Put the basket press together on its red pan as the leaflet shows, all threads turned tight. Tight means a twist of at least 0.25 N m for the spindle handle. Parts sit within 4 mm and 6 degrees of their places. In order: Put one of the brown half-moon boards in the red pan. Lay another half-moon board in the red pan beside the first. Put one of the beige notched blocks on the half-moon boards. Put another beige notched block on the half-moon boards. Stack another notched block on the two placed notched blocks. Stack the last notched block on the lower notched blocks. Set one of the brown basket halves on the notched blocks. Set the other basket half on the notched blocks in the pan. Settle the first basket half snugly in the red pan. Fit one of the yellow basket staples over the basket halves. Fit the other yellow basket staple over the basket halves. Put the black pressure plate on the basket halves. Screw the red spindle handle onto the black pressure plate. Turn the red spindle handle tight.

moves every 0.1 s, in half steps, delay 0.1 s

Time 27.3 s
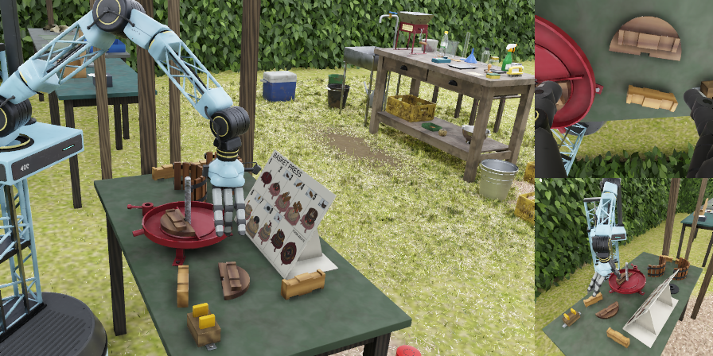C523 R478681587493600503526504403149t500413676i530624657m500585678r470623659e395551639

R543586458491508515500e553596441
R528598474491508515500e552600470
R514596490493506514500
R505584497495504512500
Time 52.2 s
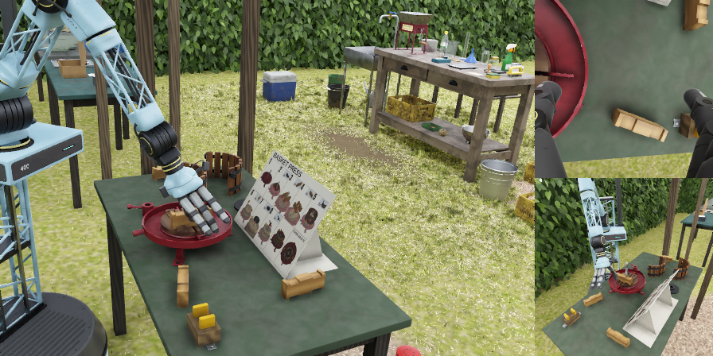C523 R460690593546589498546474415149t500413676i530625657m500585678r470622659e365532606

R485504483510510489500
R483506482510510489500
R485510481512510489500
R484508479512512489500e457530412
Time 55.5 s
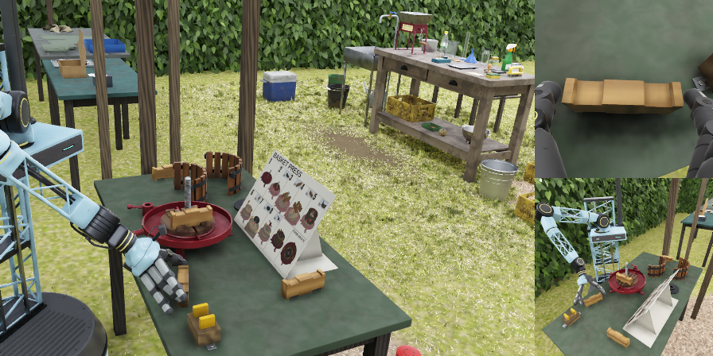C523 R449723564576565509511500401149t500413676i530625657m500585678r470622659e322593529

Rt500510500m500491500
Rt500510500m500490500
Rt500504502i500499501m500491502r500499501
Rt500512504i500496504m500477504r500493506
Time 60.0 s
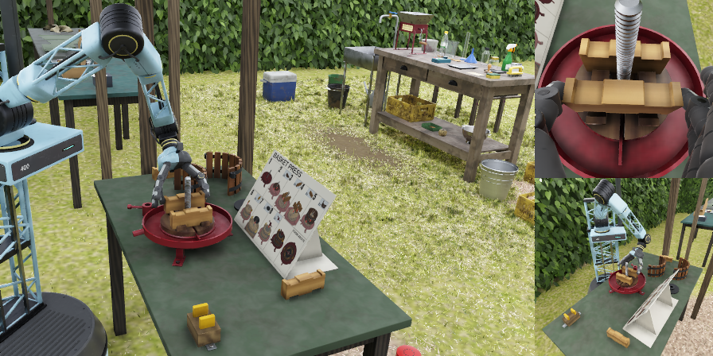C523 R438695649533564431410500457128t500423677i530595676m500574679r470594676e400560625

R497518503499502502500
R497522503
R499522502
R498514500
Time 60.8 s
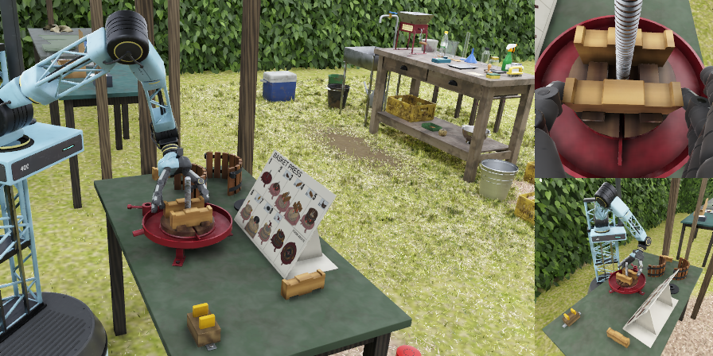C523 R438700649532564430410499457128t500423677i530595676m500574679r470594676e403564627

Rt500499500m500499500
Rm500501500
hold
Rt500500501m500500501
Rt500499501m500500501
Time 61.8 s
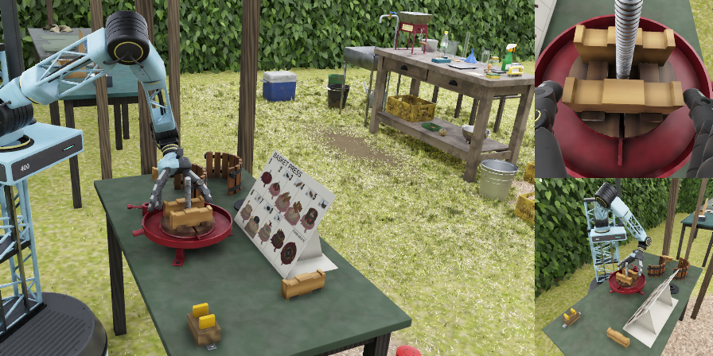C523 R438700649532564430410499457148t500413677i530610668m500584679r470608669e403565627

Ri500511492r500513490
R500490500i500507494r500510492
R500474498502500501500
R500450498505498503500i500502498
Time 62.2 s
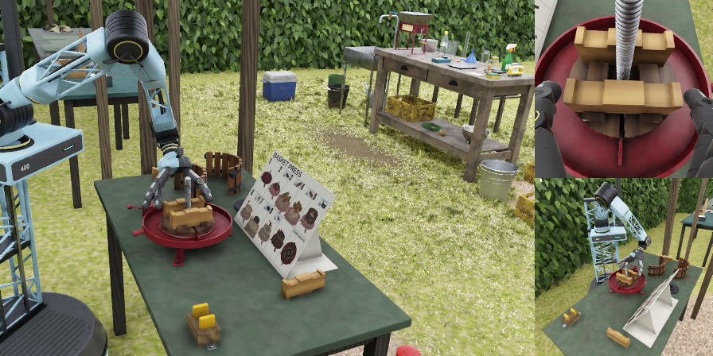C523 R438699649532564430410499457149t500413676i530623658m500585679r470623658e403564627

R501426498507498502500e449436470
R510408491509498504500e433424457
R527402477512498505500
R549418458514498507500
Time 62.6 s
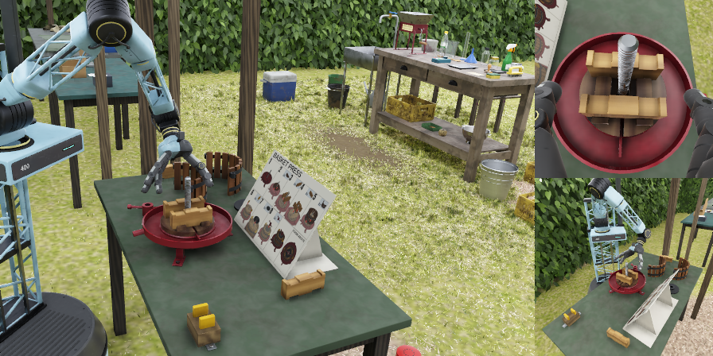C523 R439683648531569435410499456149t500413676i530625656m500585678r470624657e392552621

R572446442512498505500
R586474432509498504500
R591490429509498504500e490514445
R591498427507498502500e500526444
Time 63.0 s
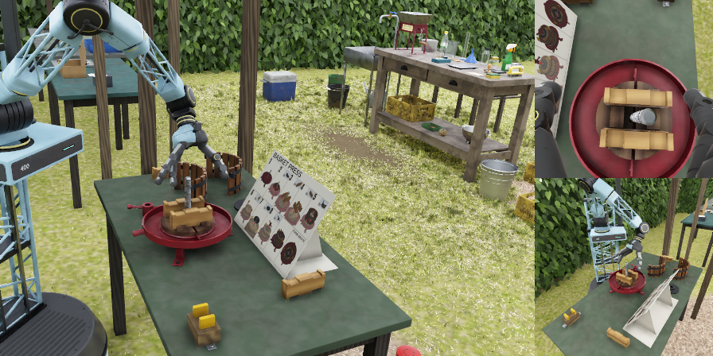C523 R455673636529575441411499455149t500413676i530625657m500585678r470624657e381543610

R592500425507498502500
R593502427507498502500
R591500429508498500500
R591502427508498500500
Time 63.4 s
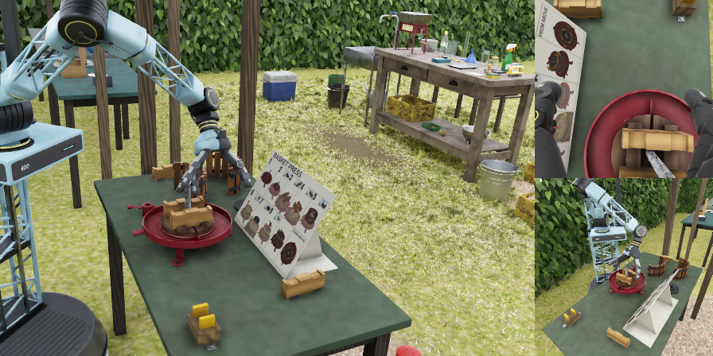C523 R474673621527579446411498454149t500413676i530625657m500585678r470624657e382549600

R593502427507498502500e516546459
R593502427507496502500
R593504427506498500500
R591502427506498500500
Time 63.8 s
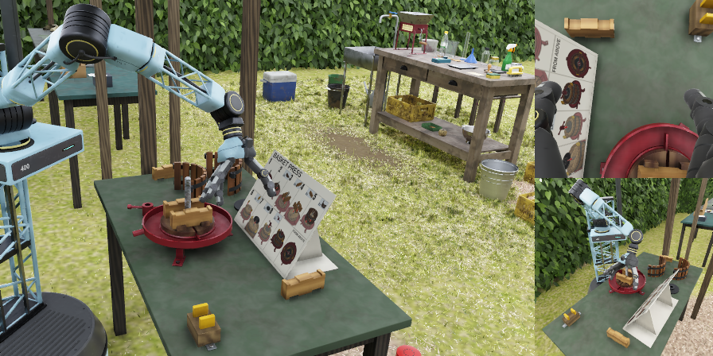C523 R493673605525583451412499453149t500413676i530625657m500585678r470624657e385558591

R591502429507498502500
R593502427507498502500
R593502427506498500500
R589504430506498500500
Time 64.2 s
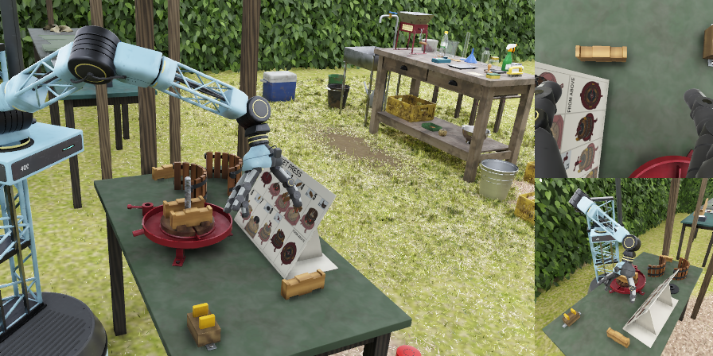C523 R513673589523587456412499452149t500413676i530625657m500585678r470624657e392571587

R586508434506498500500
R582520440507498502500
R572542451507498502500
R562566459507498502500
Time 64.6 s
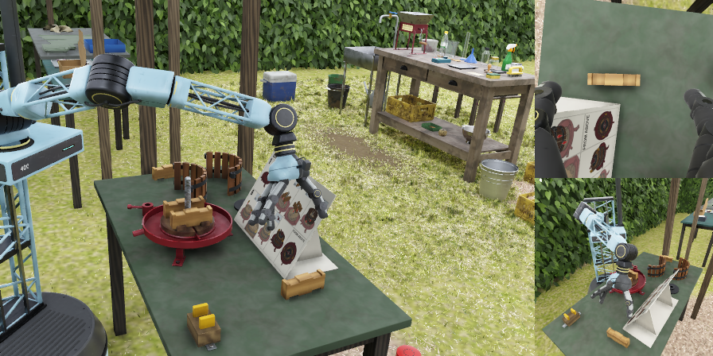C523 R530676576521590461413499451149t500413676i530625657m500585678r470624657e401588589

R542590479507498502500
R524606496507498502500
R512606507507498502500
R507594511507498502500
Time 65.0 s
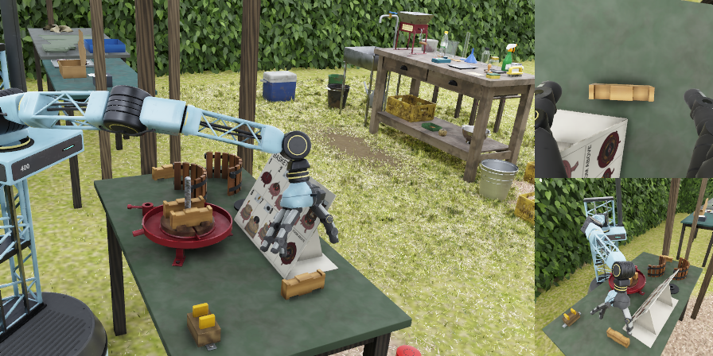C523 R538695572519593467414500449149t500413676i530625657m500585678r470624657e410608594

R502574510505498503500
R502552508
R501526504502500500500
hold
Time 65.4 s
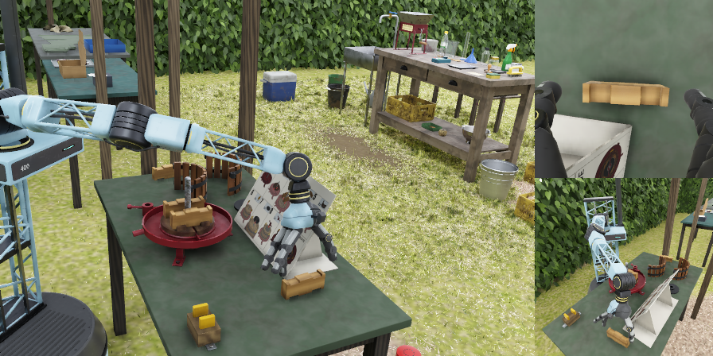C523 R539709574517594471414500448149t500413676i530625657m500585678r470624657e413620596

hold
hold
R493522504
R487544507500502500500
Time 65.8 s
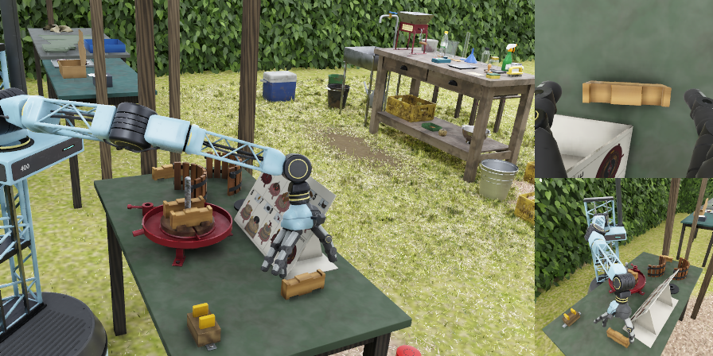C523 R539709574518594471414500448149t500413676i530625657m500585678r470624657e413621596

R487554505
R493550506
R497536503
R500520500
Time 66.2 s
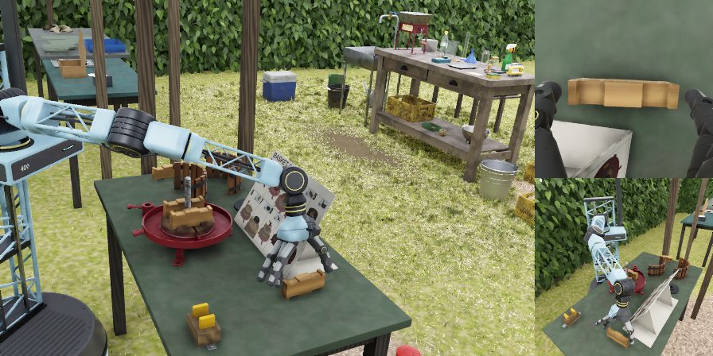C523 R536720575517594471414500449149t500413676i530625657m500585678r470624657e412624594

R500506500
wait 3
Rt500503500m500498500
Rt500507500m500494500
Rt500510500m500491500
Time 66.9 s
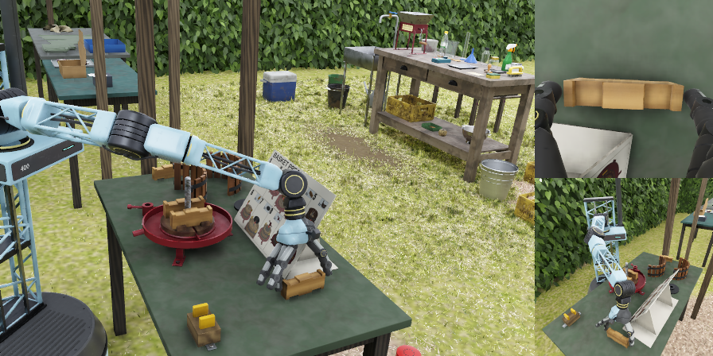C523 R536722575518594471414500449148t500413676i530625657m500585679r470624657e412626595

Rt500510499m500490499
Rt500503501i500498502m500492502r500499501
Rt500512503i500494505m500478504r500494505
Rt500523504i500493506m500460503r500493506
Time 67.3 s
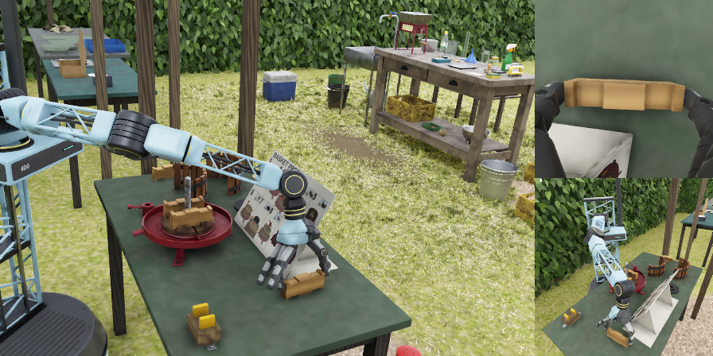C523 R536722575517594471414500449132t500422676i530625657m500577678r470624657e412626595

Rt500527504i500492506m500458502r500492506
R500494500t500531502i500492506m500457499r500492506
R500480500i500492506r500492506
R499458496i500492505r500492505
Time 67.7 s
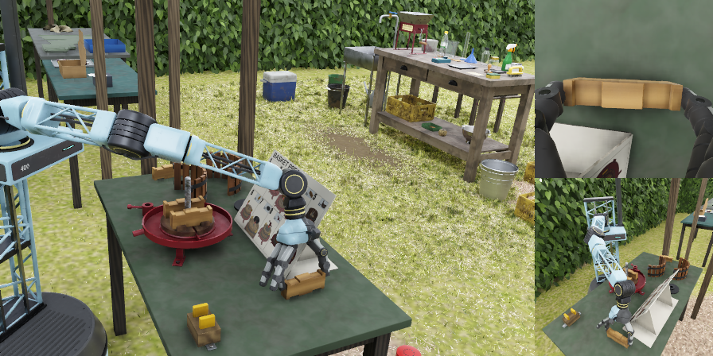C523 R536721575518594471414500449128t500422677i530616664m500574680r470615664e412625595

R495434489t500528502i500492505m500455499r500492505
R492414484i500492505m500454499r500492505
R490398478i500492505r500492505
R478394487500496500500i500492505r500492504
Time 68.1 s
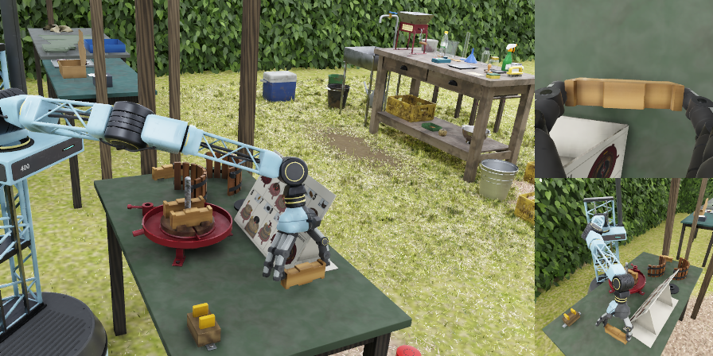C523 R536709573518594471414500449128t500423677i530606670m500575679r470606671e410617592

R463398499500488500500i500492504r500494503
R446414514500480500500r500495502
R436436531500474502500r500496502
R429454543500470502500
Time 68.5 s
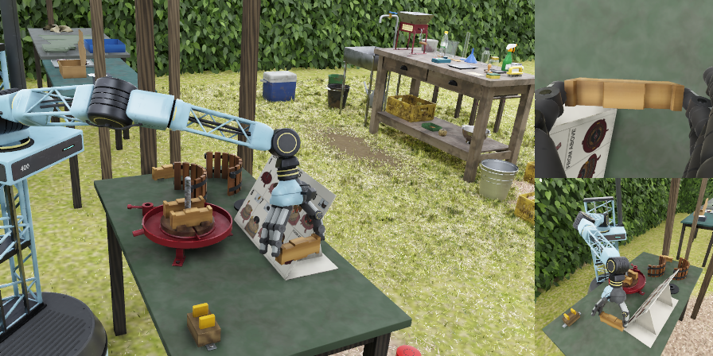C523 R529688572521594472418501443128t500423677i530597675m500575679r470598675e401599582

R420460551500466502500i500498501
R413460553500464502500
R409460556502462501500
R412460558502462501500
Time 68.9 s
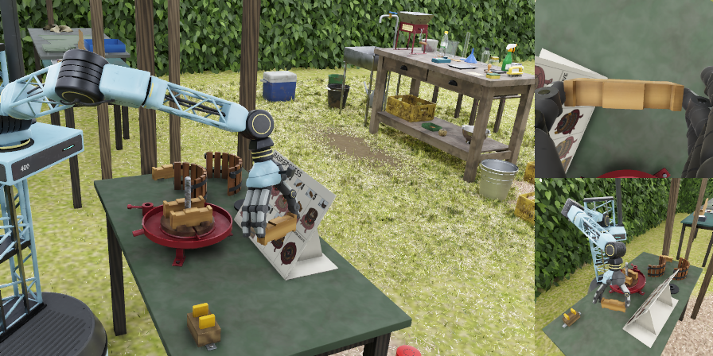C523 R512679582526594476434500425128t500423677i530595676m500574679r470595676e386581571

R411460556502462501500
R411462556500462502500
R411462556500462502500
R412460558502462501500
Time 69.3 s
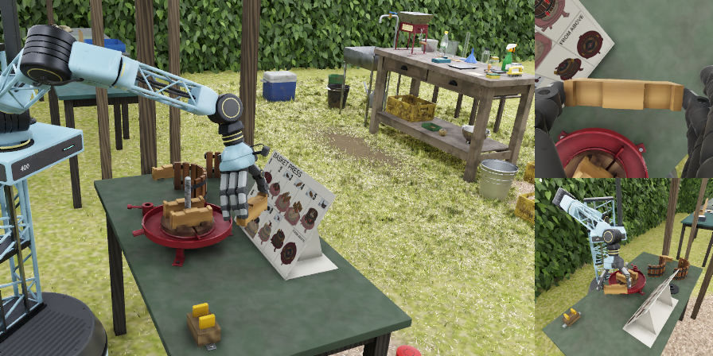C523 R494671594532594485457500410128t500423677i530594677m500574679r470595676e369567564

R411460556502462501500e430470470
R413460555500462502500
R413462555501462504500
R414462557501462504500
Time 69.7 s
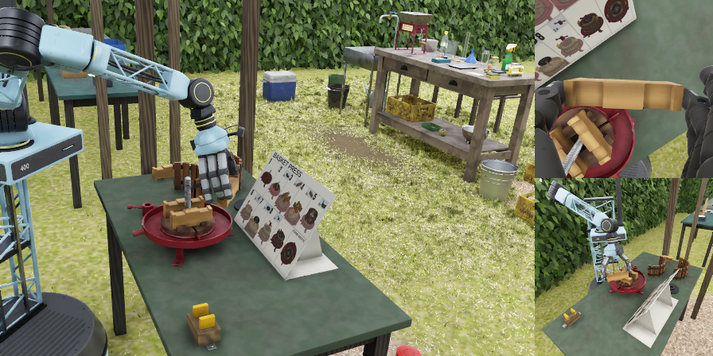C523 R475662606535594494483500401128t500423677i530594677m500574679r470595676e354558560

R413462555502462501500
R413460555502462501500
R413460555502462501500
R415464555500462502500
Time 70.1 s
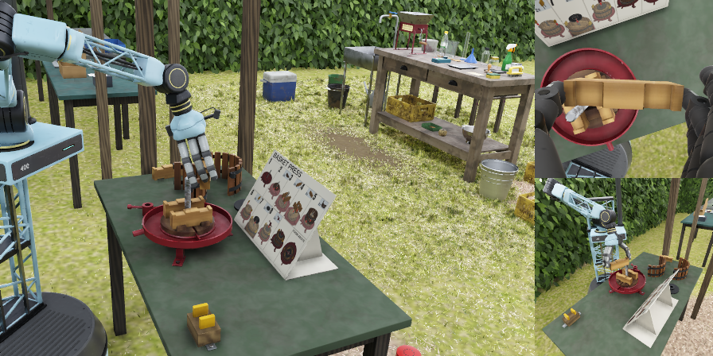C523 R457654618534594503511500401128t500423677i530594677m500574679r470595676e340554556

R415476555500462502500
R420498551502464501500
R442542538502474501500
R465582524502484501500
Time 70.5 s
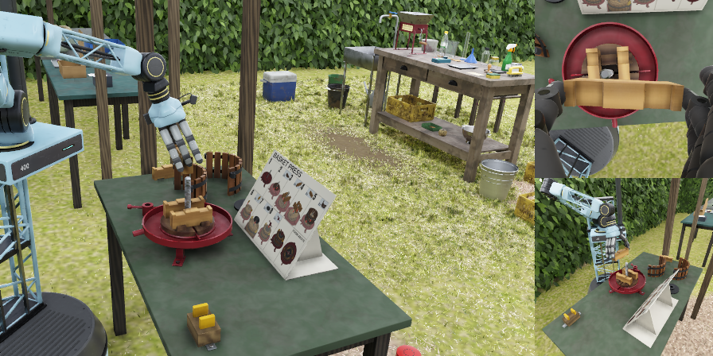C523 R439649630532594512537499407128t500423677i530594677m500574679r470595676e329554551

R487604514502492501500
R495606505
R498594500
R500578500
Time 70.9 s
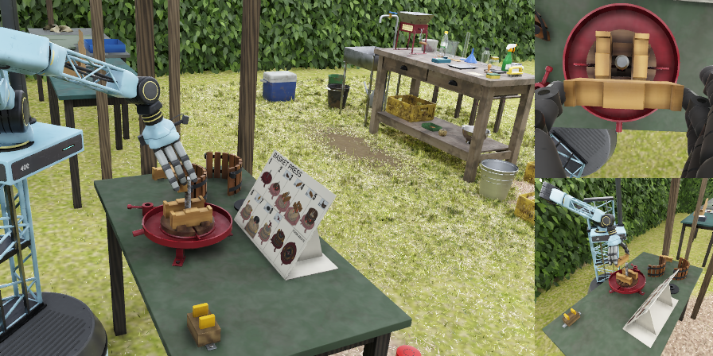C523 R434669633531594515544501410128t500423677i530594677m500574679r470595676e335561548

R500558500
R500540500500500500500
R500518500
R500504500
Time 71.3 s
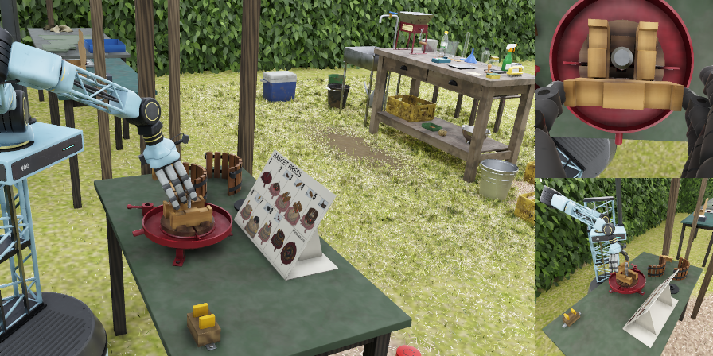C523 R434683633530594516544501410128t500423677i530594677m500574679r470595676e341566547

hold
hold
R497510503
R493522504e509516496
R495528503500500502500
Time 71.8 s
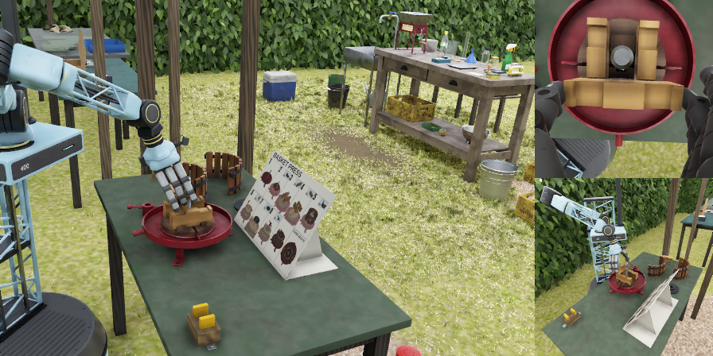C523 R434685633530594515543501410128t500423677i530594677m500574679r470595676e342566547

R499526502
R499516502
R498508500
R500502498
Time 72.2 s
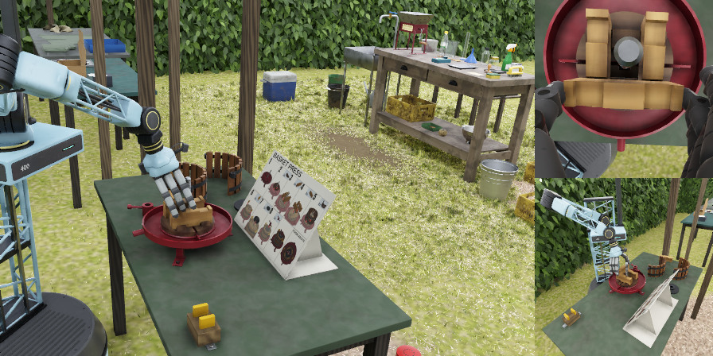C523 R433690634530594516544501410128t500423677i530594677m500574679r470595676e344570546

hold
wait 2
Rt500514502m500477502
Rt500501500m500500501
Rt500499500m500501500
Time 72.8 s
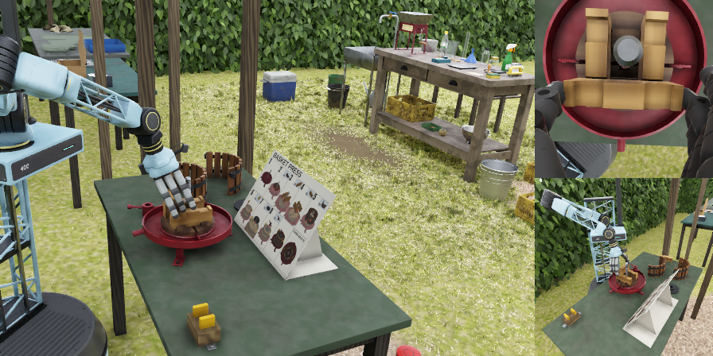C523 R433690634530594516543502410129t500422676i530594677m500575679r470595676e344570546

hold
Rt500499500m500499500
Rt500499501m500500501
Rt500496501i500502499m500505501r500502499
Rt500492501i500516492m500508500r500516492
Rt500494500i500523487m500507499r500522487
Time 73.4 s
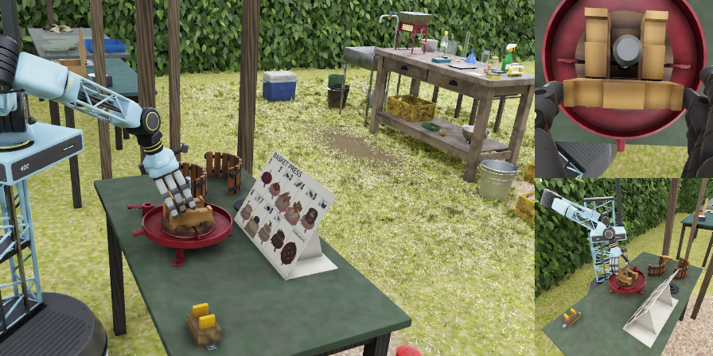C523 R433690634530594516543501410136t500419677i530595677m500578680r470595676e345570546

Ri500522486r500520487
Rt500499499i500514489r500515489
Ri500506495r500510492
R500492500500498500500i500505496
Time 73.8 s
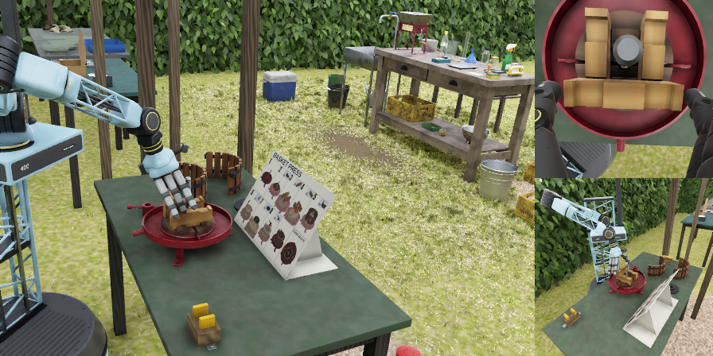C523 R433690634530594516543501410149t500413677i530619662m500585679r470618663e345570546

R500476500500494498500r500503497
R500454500500488498500i500505496
R498432500501484498500i500503497
R500412500501480498500r500501499
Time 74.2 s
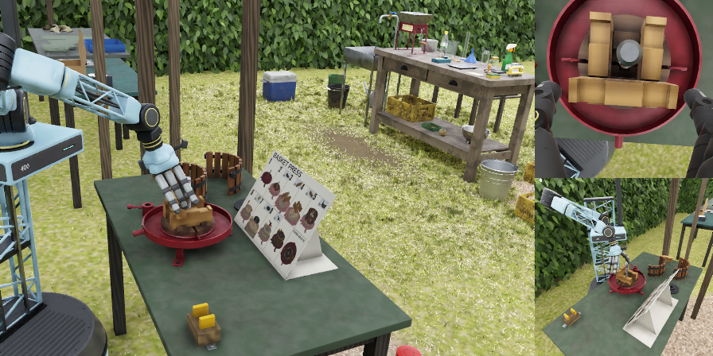C523 R433685634530594517547501412149t500412676i530623659m500585679r470624658e342568546

R500400500501476498500i500502498e452500481
R496404516502470500500i500504496
R492420539502466500500i500504496
R486452568501466498500
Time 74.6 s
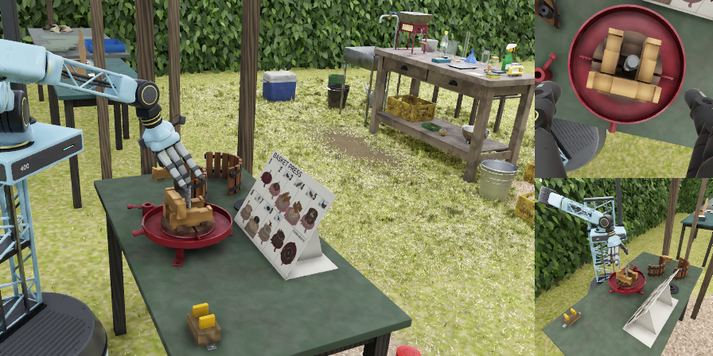C523 R433665635528593523562501422150t500412676i530622659m500585679r470624657e332566543

R482488591503468497500
R481516602504470499500i500504496
R479526604504472499500
R477528603504472499500
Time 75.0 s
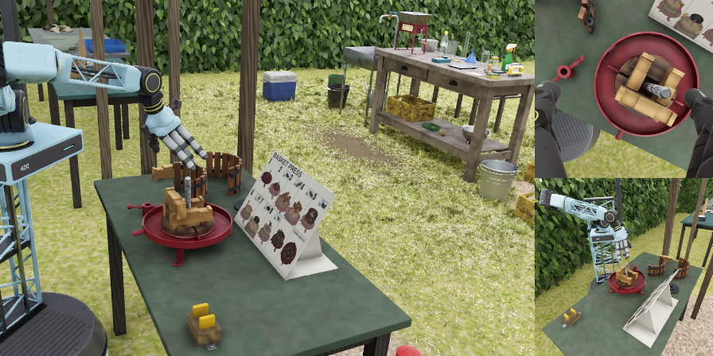C523 R429661652523592530579501438150t500412676i530622660m500585679r470624657e341570545

R476528601504472499500
R479530602504472499500
R479530602503474497500
R479528602504474499500
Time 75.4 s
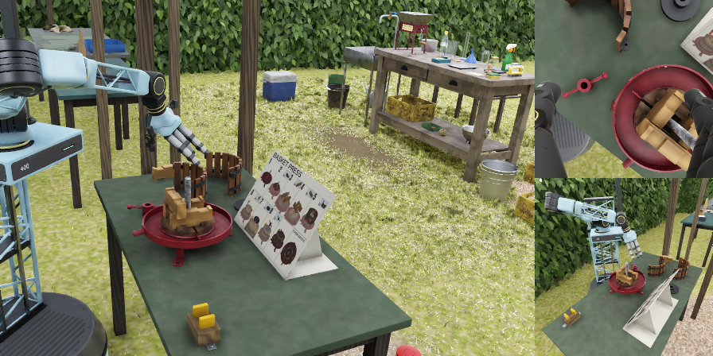C523 R424667674517592536590501456150t500412676i530622660m500585679r470624657e358574551

R478526601504474499500
R481528602504472499500
R479528602504472499500
R479528602504474499500
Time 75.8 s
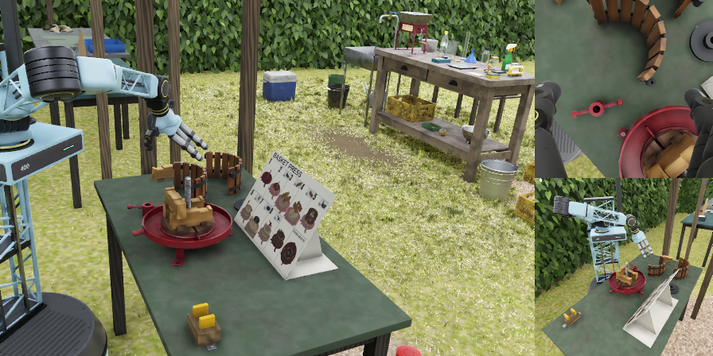C523 R420673696510591541597501475150t500412676i530622660m500585679r470624657e376579562

R480528600504474499500
R479526602504474499500
R479528602504474499500
R479528602504474499500
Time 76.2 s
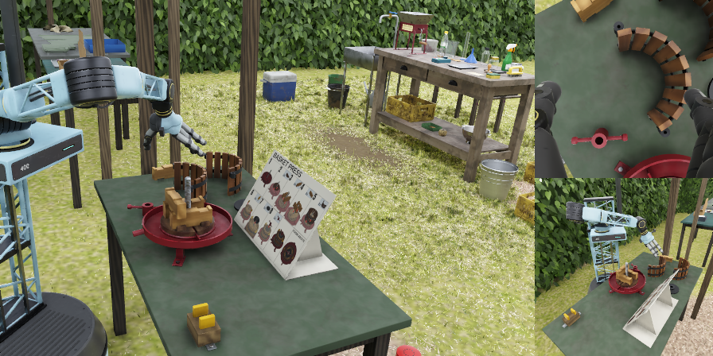C523 R415679718502590544600501495150t500412676i530622660m500585679r470624657e394586578

R479528602504474499500
R481526602504474499500
R481526602504474499500
R481528602504474499500
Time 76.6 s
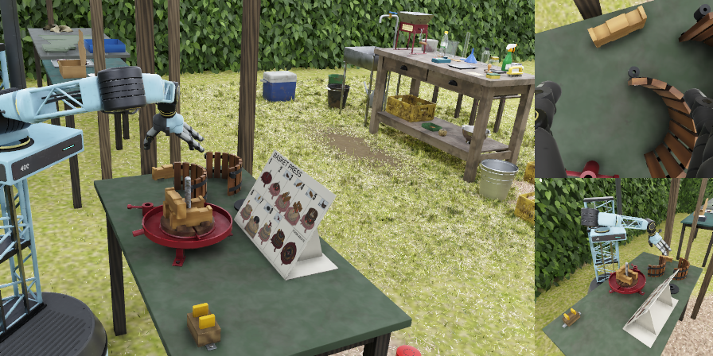C523 R411685741493589545599501515150t500412676i530622660m500585679r470624657e408595597

R480528600504474499500
R480532600504474501500
R482538598504472501500
R484550583504472501500
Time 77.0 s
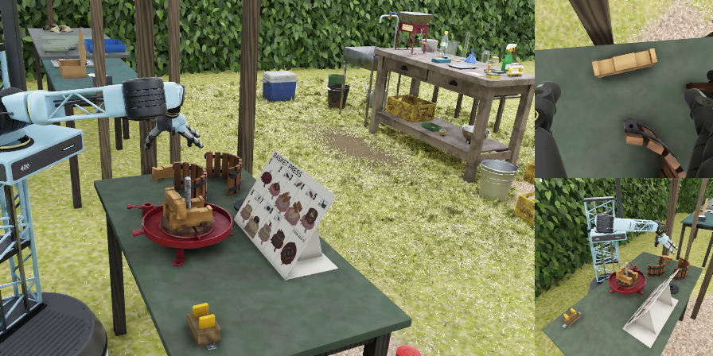C523 R406692762483588545594501534150t500412676i530622660m500585679r470624657e418606618

R490562556504474499500
R495564530502480500500
R501554510502486500500
R500534502502492500500
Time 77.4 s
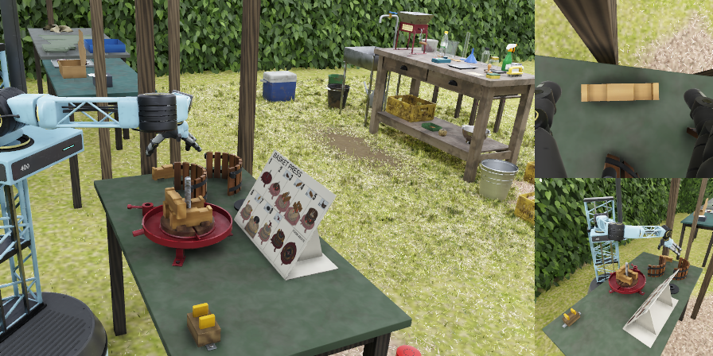C523 R403704775474587542586501552150t500412676i530622660m500585679r470624657e422620632

R500514498
hold
hold
hold
